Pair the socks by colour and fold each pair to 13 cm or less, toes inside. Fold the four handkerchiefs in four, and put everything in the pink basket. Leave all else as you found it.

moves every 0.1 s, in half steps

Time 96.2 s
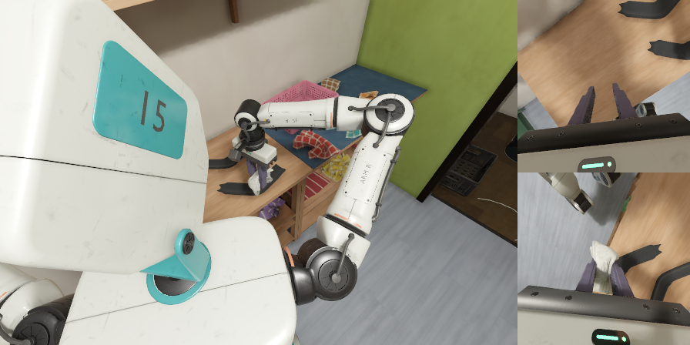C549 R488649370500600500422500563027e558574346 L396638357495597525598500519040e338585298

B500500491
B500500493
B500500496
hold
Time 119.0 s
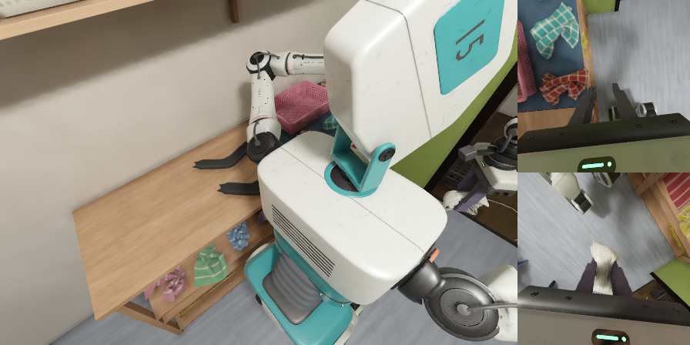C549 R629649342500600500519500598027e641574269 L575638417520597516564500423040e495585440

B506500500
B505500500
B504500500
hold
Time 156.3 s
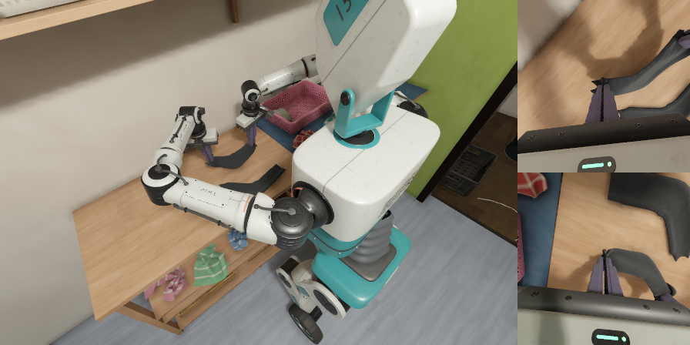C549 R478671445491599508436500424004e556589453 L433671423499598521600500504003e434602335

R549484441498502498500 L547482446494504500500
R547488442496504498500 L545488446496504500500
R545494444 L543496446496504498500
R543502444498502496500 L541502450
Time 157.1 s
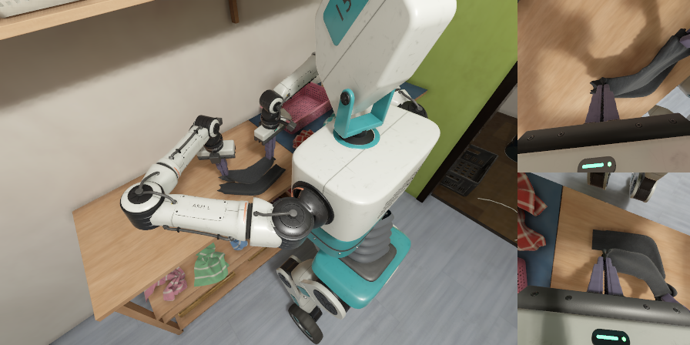C549 R497670420493600506433500426004e563581454 L452670400500599516600500500003e430599318

R541520444498502498500 L539522448496504500500
R537522448498502498500 L537522452
R524516467498502498500 L524514471498502500500
R509506488 L507506490
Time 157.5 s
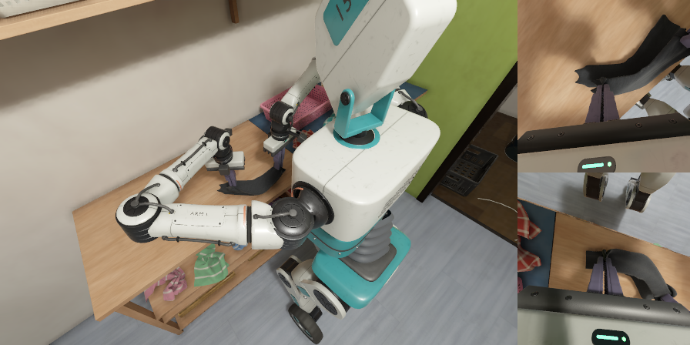C549 R505674410494600505431500427004e561580453 L459674391500599515600501498003e430601312

hold
hold
hold
hold
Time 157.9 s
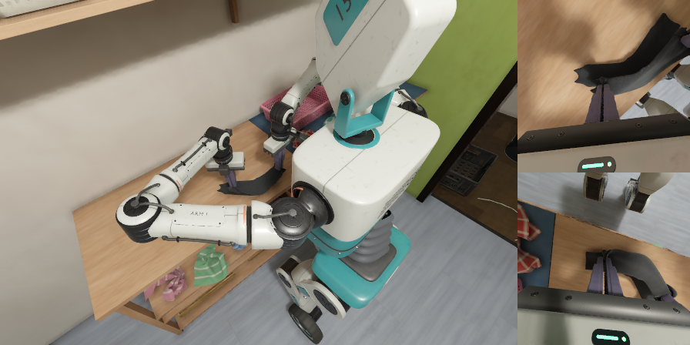C549 R505674409495600505431500427004e561581453 L459674391500599514600500498003e430601312

hold
hold
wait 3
R495514512 L491512510
R491526522 L485524521
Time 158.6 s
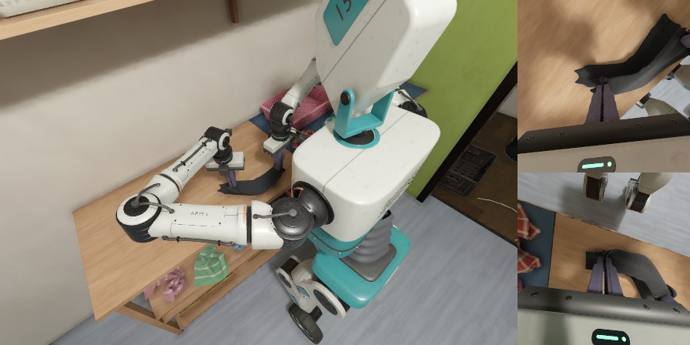C549 R505675410495600505432500427004e561581453 L459675391500599514600500498003e430602313

R491530524 L485532523
R491528522 L487530517
R491528518498500498500 L489528513498500500500
R491528514 L491528512494502500500e503500526
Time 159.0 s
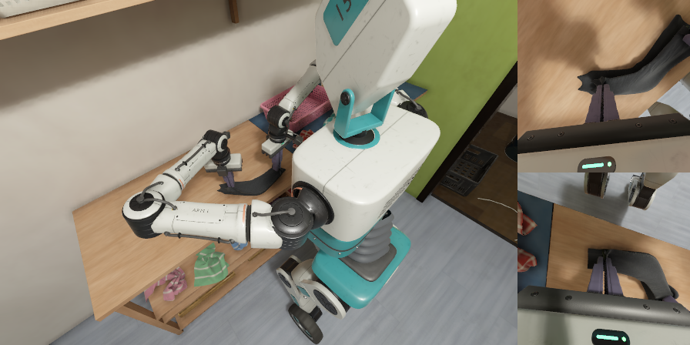C549 R503682415496600504431500427004e561586455 L456682396500599513600500498003e430605317

R495528512498500498500 L495528512490502501500e504498536
R495526510498500496500 L499526512490502501500
R496524508496500496500 L501526510492502502500
R496524506 L504524508492500500500
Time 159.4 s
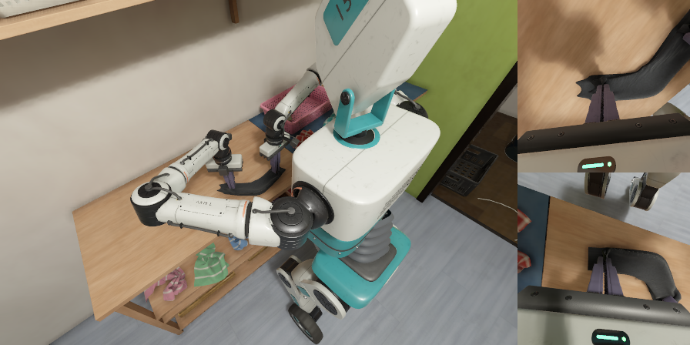C549 R501688417498600502432500427004e559590455 L455688398500600506600500496003e431605325

L504514504496500500500
R500504500500500500500 L500504502
hold
hold
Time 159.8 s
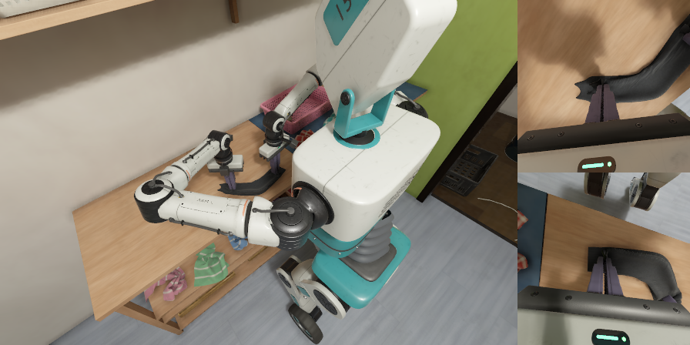C549 R501690418499600502431500427004e559592455 L456689399500600504600500496003e431606327

hold
hold
R504502506500500500505 L494502500498500500510
R507502510500500500515 L486502501498500500517
R509502511e508494502 L484502501500500500500
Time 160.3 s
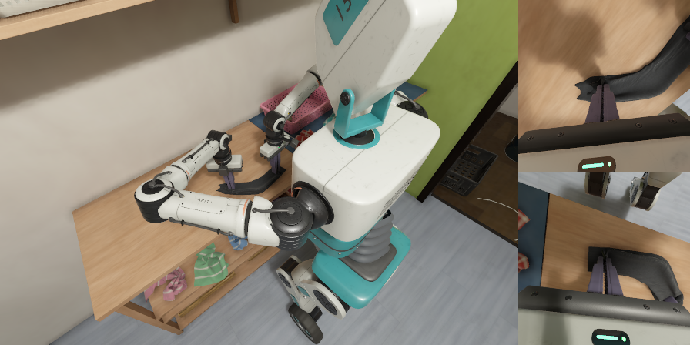C549 R502690419498600502432500427004e560592456 L454690399500600503600500496003e431606327

R509502511500500500524 L486502499500500500527
R508500508 L490502499
R506502506500500500510 L492502502500500500510
R504502504 L494500502
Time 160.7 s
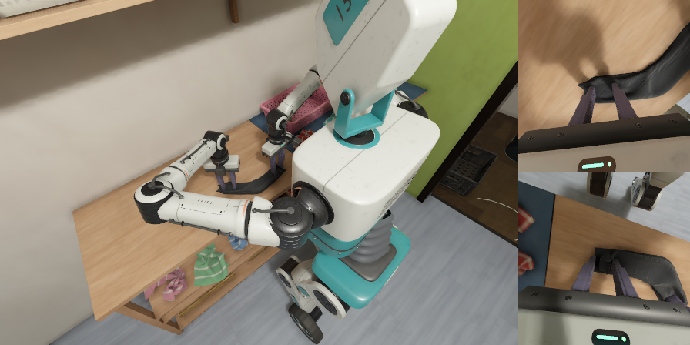C549 R504690420498600502431500427038e562591457 L452690399500600503600500496039e431607326

L496500500
R502500502
R502498500500500498500 L498498500
R502490500 L498490500498500500500
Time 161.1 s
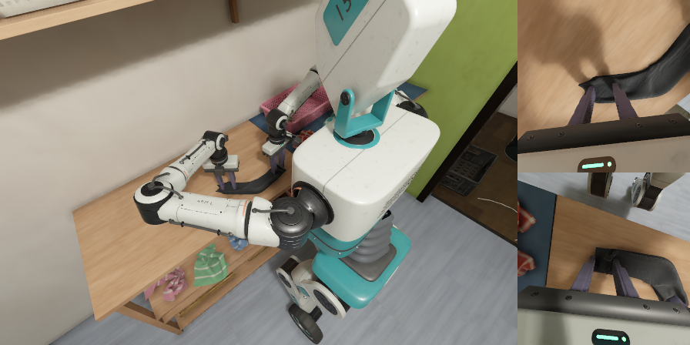C549 R504690421499600501431500427038e562591457 L451690399500600503600500496039e431607326

R502480502498500498504 L498480500496500500503
R502464504 L496464502496500502500
R502456504 L496456502496500502500
R504470502 L498470500
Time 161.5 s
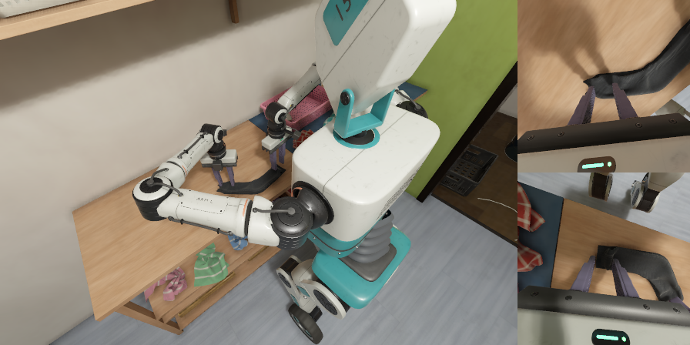C549 R504684421499600501431500427038e565588457 L450684399500600501600500496039e431604327

hold
R500500500498500498500
hold
R500500500500500500500
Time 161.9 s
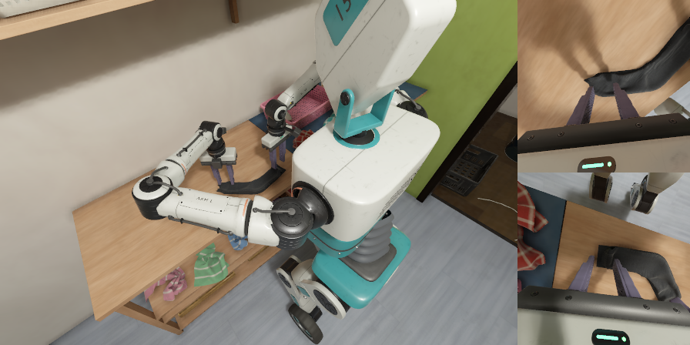C549 R505681421500600500432500427042e565587457 L450681399500600500600500496042e431603327

hold
hold
R521476527500504500500 L498512498500504500497
R541452554500508500500 L496522498500506500500
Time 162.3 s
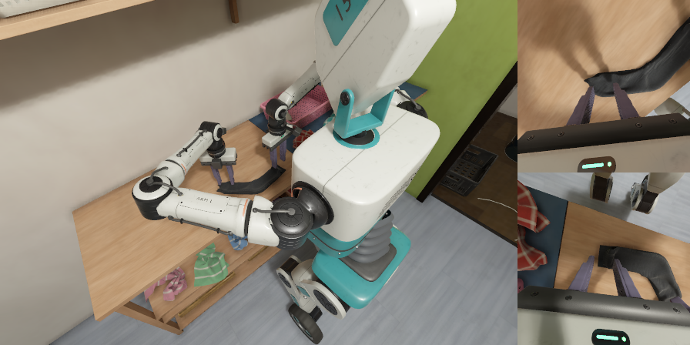C549 R507679424500600500431500428042e568586458 L450683399500600500600500495042e431604327

R551448561500510500500e581474518 L496522498500506500500
R553454555500508500500e577478512 L496520498500506500497
R553460551500508498500e577486512 L496516498500504500500
R555464551500508498500e574492508 L500512500
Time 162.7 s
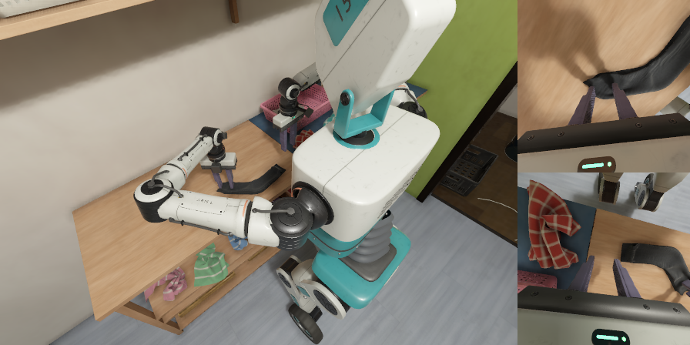C549 R518669436500600500426500433042e586582462 L449687398500600500600500491038e431606327

R555468549500508498500e572492504 L502510502
R556470547500508500500 L500510500
R556470547500506500500 L500508500
R556472547500506498503 L500508500
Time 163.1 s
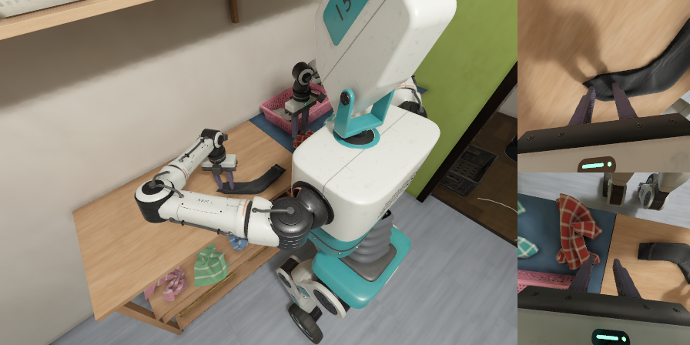C549 R530662447499600500422499437042e604582463 L449689399500600500600500491038e431607327

R556476545502508498500 L500506500
R556480545502508498500 L500506500
R556486545500508498500 L500504500
R550490541500506498500e553510489
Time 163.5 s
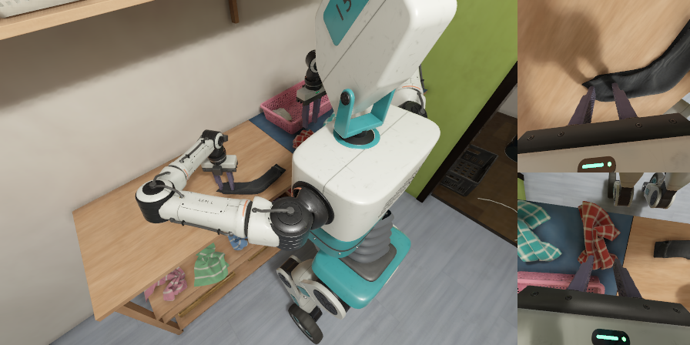C549 R543657457500600500419500442045e618586461 L449690399500600500600500491038e431607327

R531494524
R510496509
hold
R498500500500502500500
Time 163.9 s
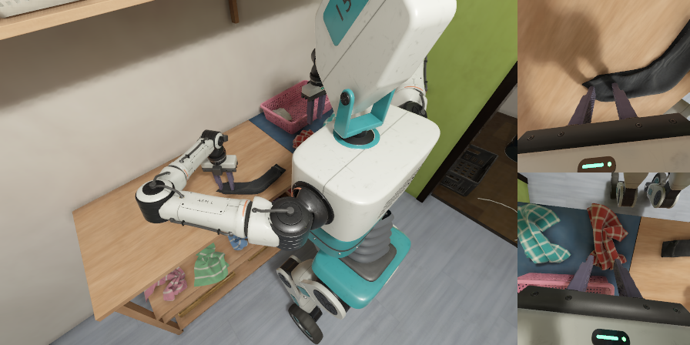C549 R547656460500600500418500442045e622586460 L449690399500600500600500491038e431607327

L500502500
hold
hold
L508502498500500500490
L516502499500500500490
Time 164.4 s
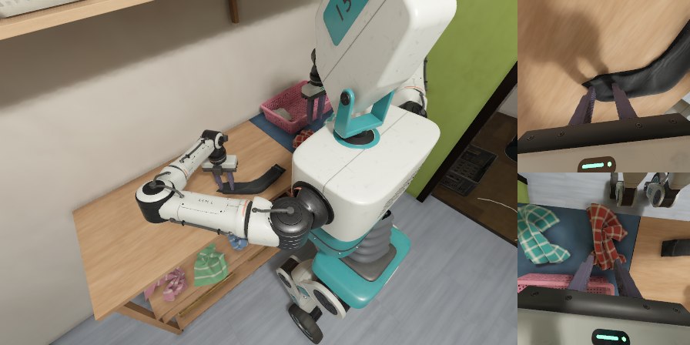C549 R547656460500600500418500443045e622586460 L450690398500600500600500491038e431607327

L518502499500500500490
L514502499
L510502499
L506502498500500500490
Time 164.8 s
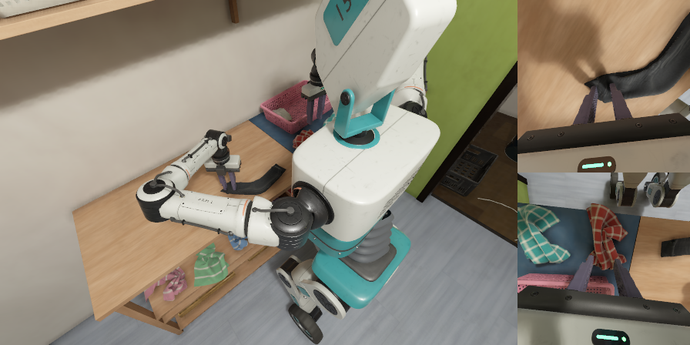C549 R547656460500600500418500443045e622586460 L453690398500600500600500491028e431607328

L504502498500500500490
L502502500500500500492
Le500496500
L500504500500500500494
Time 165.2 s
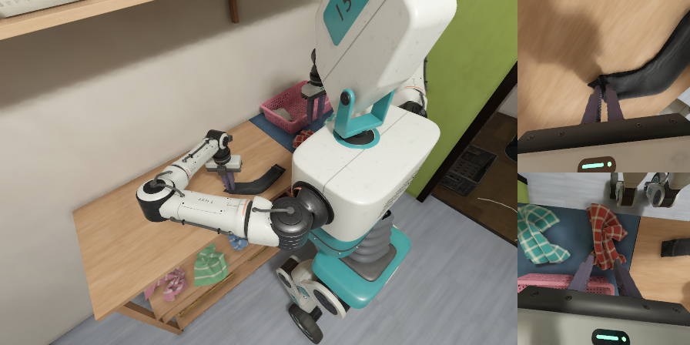C549 R547656460500600500418500443045e622586460 L453690398500600500600500491011e431607328

L500504500500500500494
hold
hold
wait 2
L504488500500498506500
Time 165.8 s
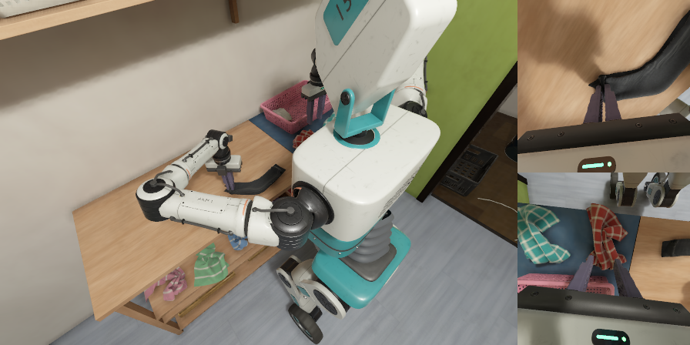C549 R547656460500600500418500443045e622586460 L453690398499600500600501491006e431607328

L508474500501498514500
L512468503501498518500
L514470503501496520500
L516474503501494520500
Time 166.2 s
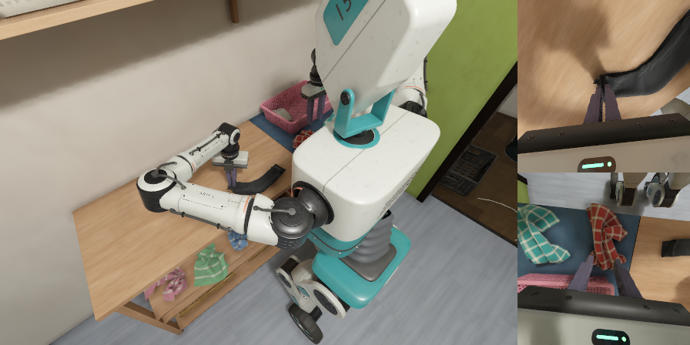C549 R547656460500600500418500443045e622586460 L456683399485599501599515493006e433602332

L518476503501492520500e516472537
L520476501499490520500
L522478501499490522490
L522484501501492522500
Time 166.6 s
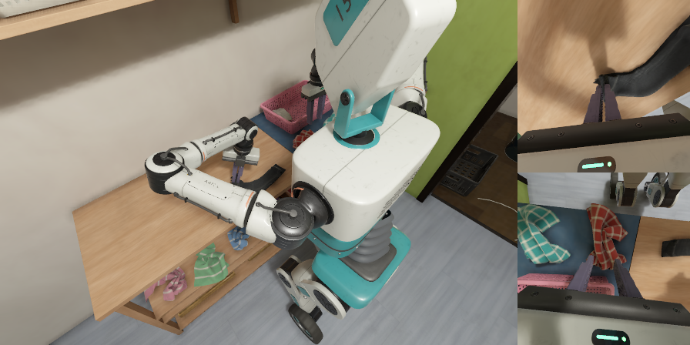C549 R547656460500600500418500443045e622586460 L461678399469595500595531500006e436597340

L524490501501492520500
L526496503499490520500
L528500504497488522500
L532500504497488524500
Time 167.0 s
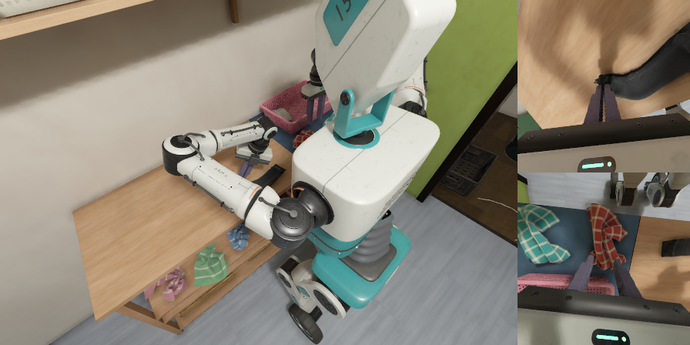C549 R547656460500600500418500443045e622586460 L467678400454589496588546507005e443595352

L532500504499488522500
L532502504499488522500e561488565
L532502504497488522500e569480564
L530504504497488520500e563494555
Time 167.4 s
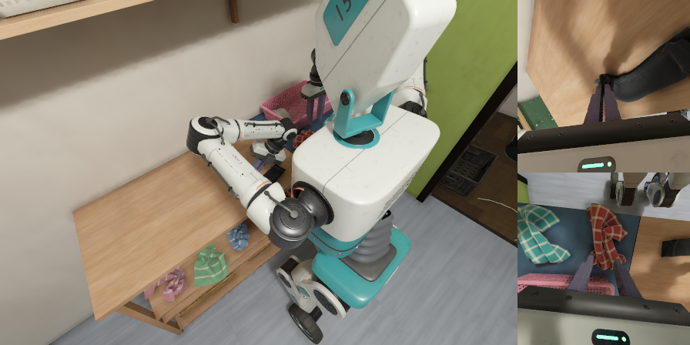C549 R547656460500600500418500443045e622586460 L474678401440579490578561514005e457593367

L528510504497490516500e562496547
L526516503495490516500e566498546
L526520503495490516500e562512541
L526526503497490516500
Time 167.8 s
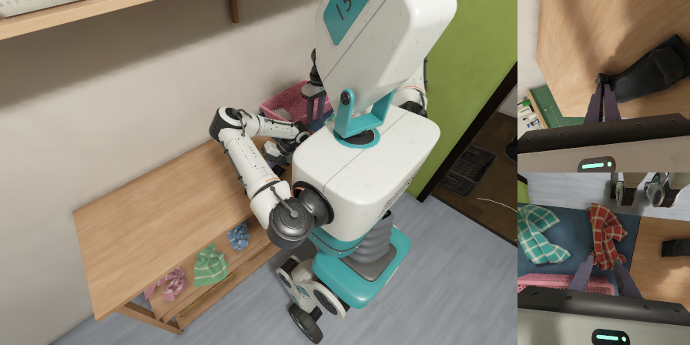C549 R547657460500600500418500443045e622586460 L480682401432571482569571517005e470594377

R500500500 L524528503497490514500
L514518503498494508500
hold
L500500500502500500500
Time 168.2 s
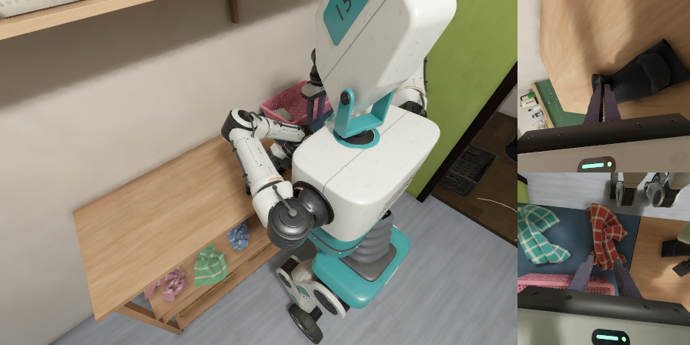C549 R547656460500600500418500443045e622586460 L482685402429567478564574519005e477599381

hold
hold
hold
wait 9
L496498500500500500510
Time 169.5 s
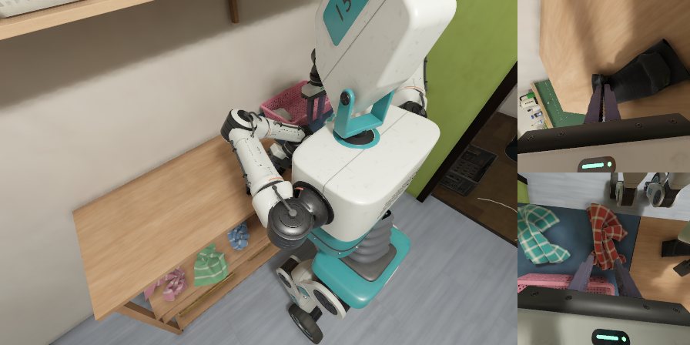C549 R547656460500600500418500443045e622586460 L482685402429567479564574520005e477599381

L494496498500500500515
L496494498
hold
hold
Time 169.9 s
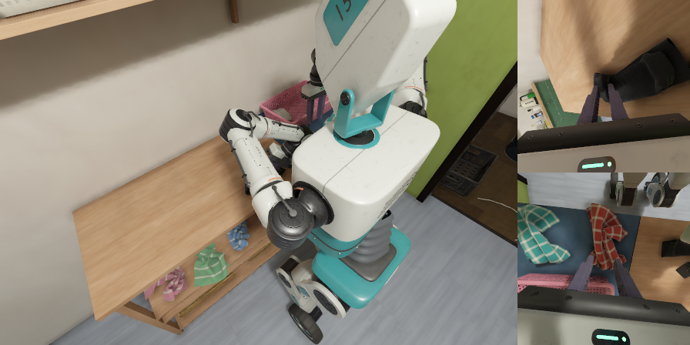C549 R547656460500600500418500443045e622586460 L481684401429567479564574520020e476598381

L502498500
L512486505502496494500
L524474509505492486500
L533470514505490482500
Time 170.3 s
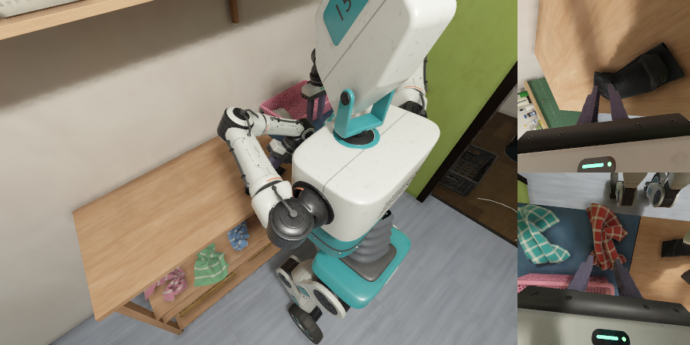C549 R547656460500600500418500443045e622586460 L485680403435572478568569524020e475596380

L539472518505490482504
L535484520509488482500
L529496520513484481507
L525500519513482479500
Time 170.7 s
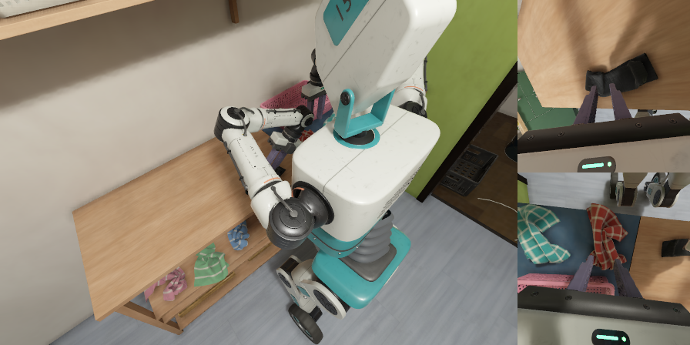C549 R547656460500600500418500443045e622586460 L492677407448583478574556536027e473595379

L523500521513482479503
L523502521513482479500
L523502521513482479500
L521502521513482481500
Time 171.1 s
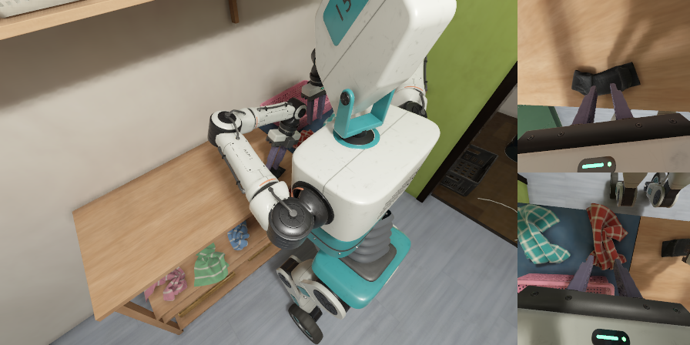C549 R547656460500600500418500443045e622586460 L497677412465592480576540551030e468596376

L519504521513482481505e479500487
L519506523513484479500
L517504523515484479503
L515506523513482479500
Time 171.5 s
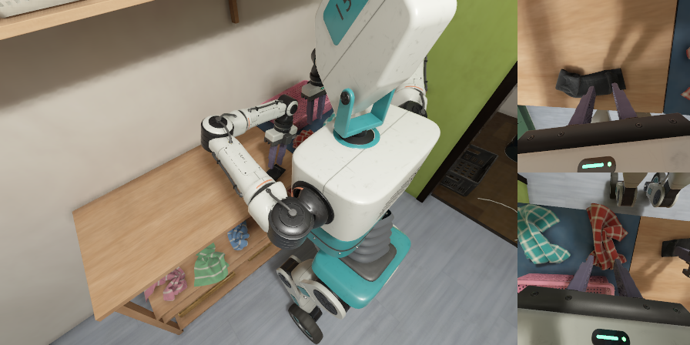C549 R547657460500600500418500443045e622586460 L501678417482598487573522564038e463597373

L511506523513484481500
L505504516509490488500
hold
hold
hold
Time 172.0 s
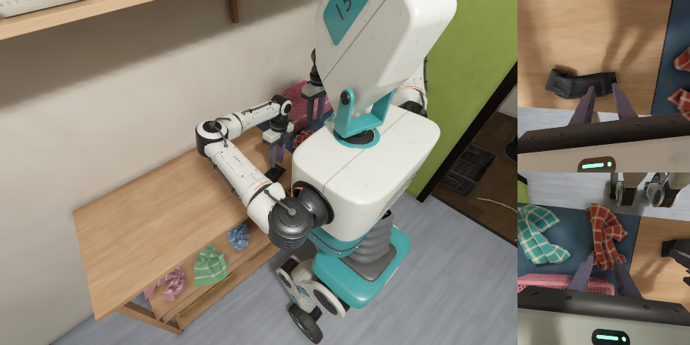C549 R547657460500600500418500443045e622586460 L502679419490599491570514570038e459599371

L506528502504496496500
L510552507506492492500
L506550504
L502534502502498498500
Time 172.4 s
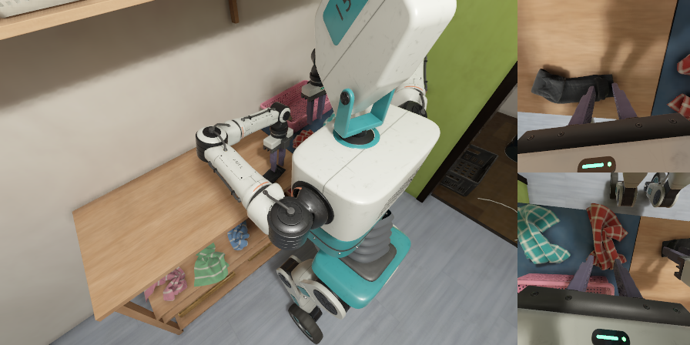C549 R547657460500600500418500443045e622586460 L504687420494600493568509573038e458604371

L500524500502500500500
L500516500
hold
hold
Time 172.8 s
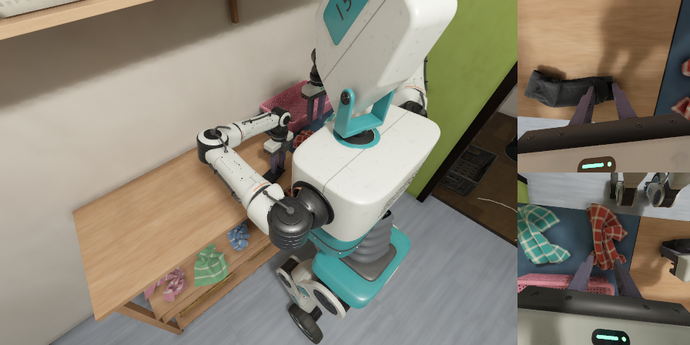C549 R547656460500600500418500443045e622586460 L504690420494600494568509573038e458606371

L494504494498500502492
L489504489496500504483
L487504487494500504500
L489504487494500504475
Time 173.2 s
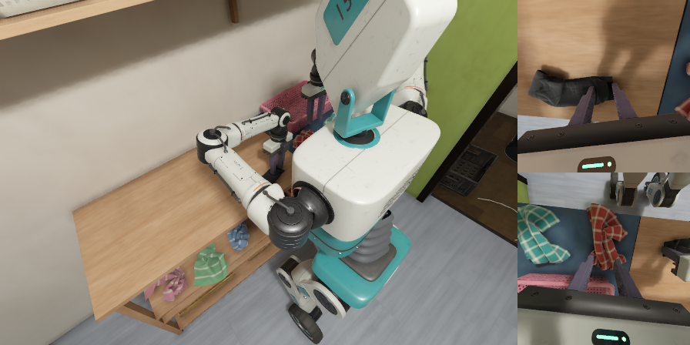C549 R547656460500600500418500443045e622586460 L502690419492599492568511572038e458606370

L493506490494500506500
L496504494496500506493
L496504496496500504500
hold
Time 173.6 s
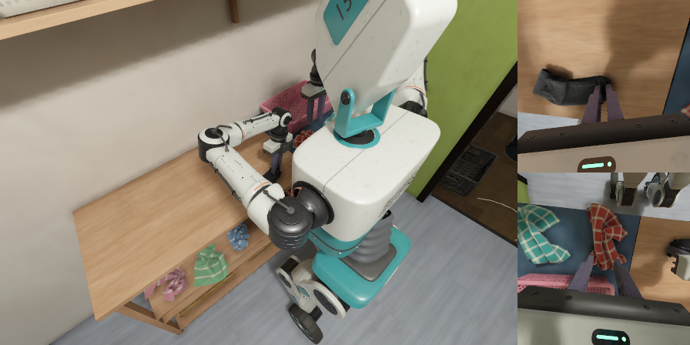C549 R547657460500600500418500443045e622586460 L501690418489599489568515572011e459605371

hold
L500504498500500500494
L500504498500500500494
hold
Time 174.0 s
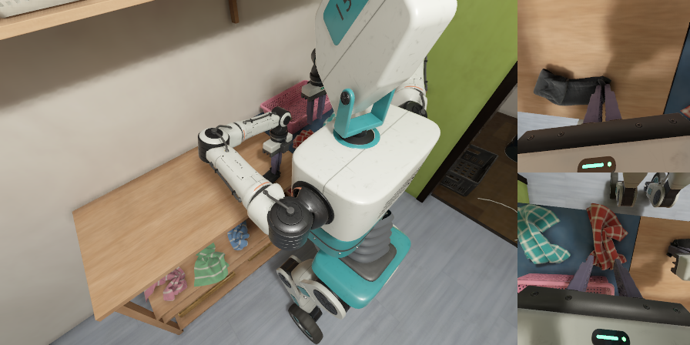C549 R547656460500600500418500443045e622586460 L501690418489599489567515572007e459605371

hold
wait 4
L496484496506504492500e477482479
L492464492515506485500
L489458487519506481500
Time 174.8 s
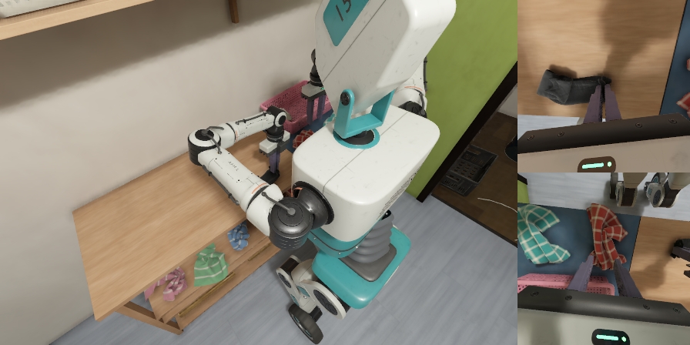C549 R547657460500600500418500443045e622586460 L500685416497600497570505571007e454602367

L489460487519508479500
L485464487517510481500
L483468485515510483500
L481472483515512483500
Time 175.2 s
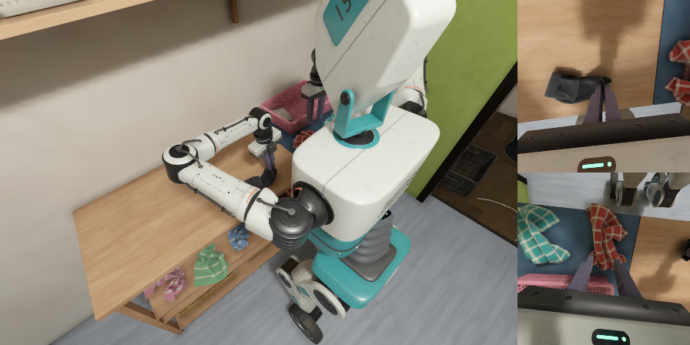C549 R547656460500600500418500443045e622586460 L497678413511599510575485565006e442602352

L479476481515512483500
L477482479513512483500
L475488479513512483500
L473494481513514481500
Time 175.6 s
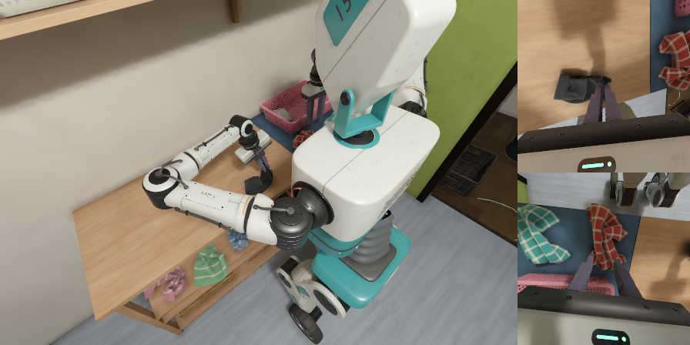C549 R547656460500600500418500443045e622586460 L492674409523596518577471557006e434605335

L471498480511514481500
L471502478511514481500
L469504480511514481500
L467504482511514481500
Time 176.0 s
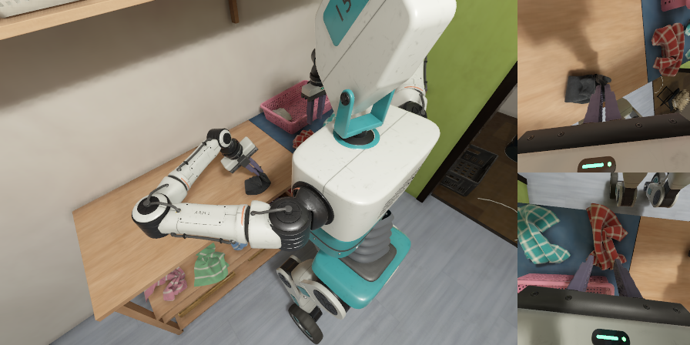C549 R547656460500600500418500443045e622586460 L484674404542588523577452543006e430612320

L469504484511512481500
L471508484511512481500
L471512484509512482500e502520468
L471518486507512482500e501516476
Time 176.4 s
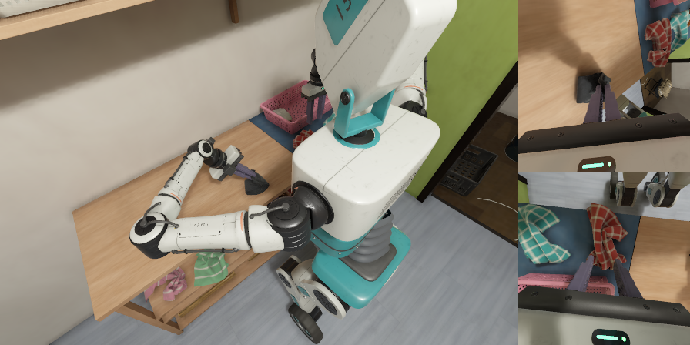C549 R547656460500600500418500443045e622586460 L478676401556579525572439533006e430618310

L473522488507510482500
L472526490507510482500
L472524492509510484500
L484516495507506490500
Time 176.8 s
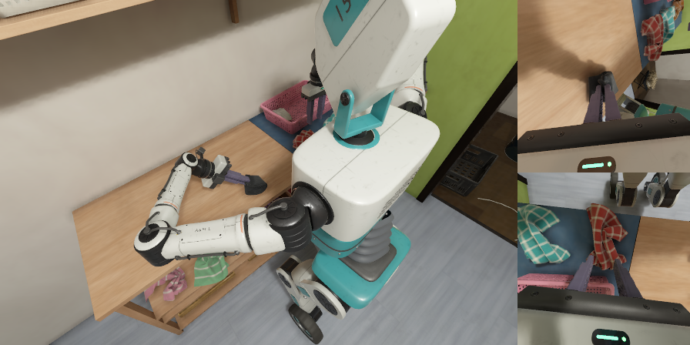C549 R547656460500600500418500443045e622586460 L472681399567570525565428524006e430623308

hold
hold
hold
hold
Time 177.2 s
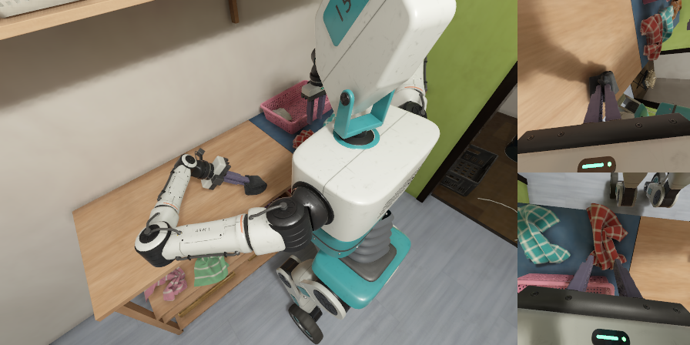C549 R547656460500600500418500443045e622586460 L472682399567569525565428523006e430624308

L492506498
L486508495
L486508495
L490504497500502500504
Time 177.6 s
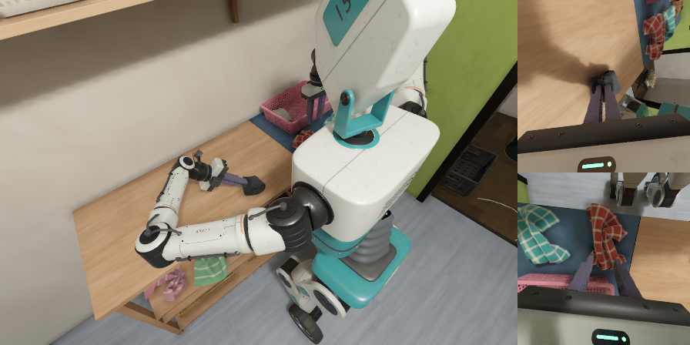C549 R547656460500600500418500443045e622586460 L469683398568569525565428523006e431624307

hold
L500498502500500500514
L502496502
L502496500
